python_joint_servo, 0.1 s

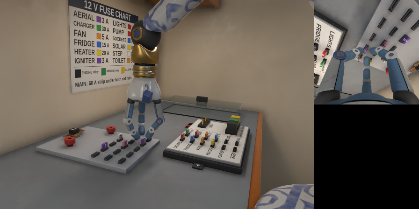R joints 9 32 11 97 -8 52 -12, 542 -3 48, 0 0 -100, 95 30 0, 18, tips 0 -17 146, 15 9 147, -14 9 146. Torso joints 503. Base. Camera 145 435 254, 61 -76 -21, -77 -63 5
arm.servo_j([0.154, 0.551, 0.199, 1.699, -0.138, 0.901, -0.205])
arm.gripper.move(0.018)
arm.move_thumb(0.000, -0.017, 0.146)
arm.move_index(0.015, 0.009, 0.147)
arm.move_middle(-0.014, 0.009, 0.146)
torso.move(0.503)
base.move(0.000, 0.000, 0.000)

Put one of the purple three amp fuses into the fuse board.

arm.servo_j([0.151, 0.568, 0.195, 1.706, -0.142, 0.877, -0.201])
arm.gripper.move(0.010)
arm.move_thumb(0.000, -0.012, 0.146)
arm.move_index(0.010, 0.005, 0.147)
arm.move_middle(-0.011, 0.007, 0.146)
